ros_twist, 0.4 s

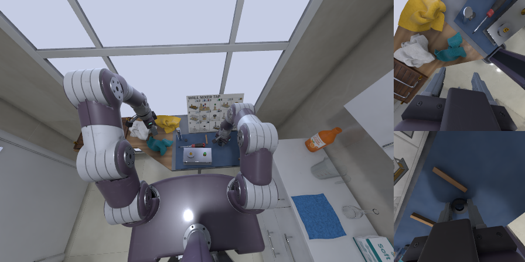R 452 -225 39, 1 0 -100, -72 -70 -1, 38. L 450 213 289, -1 -1 -100, -88 -48 1, 64. Base. Camera 14 -6 922, 53 -5 -84, -9 -100 0

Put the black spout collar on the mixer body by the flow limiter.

right_twist: {linear: {x: -0.077, y: 0.103, z: 0.152}, angular: {x: 0.00, y: 0.00, z: 0.62}}
right_gripper: {position: 0.030}
left_twist: {linear: {x: -0.001, y: 0.000, z: 0.000}, angular: {x: 0.00, y: 0.00, z: 0.00}}
left_gripper: {position: 0.064}
cmd_vel: {linear: {x: 0.000, y: 0.000}, angular: {z: 0.000}}
